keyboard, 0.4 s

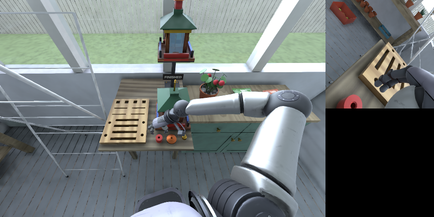R -19 549 290, 0 100 -1, -100 0 3, 52, tips 13 7 105, 20 71 106, 5 72 105, -8 34 55. Base. Head -15 51. Camera 1439, 0 78 63, 100 0 0

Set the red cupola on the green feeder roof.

> a1 f16 s1 q1
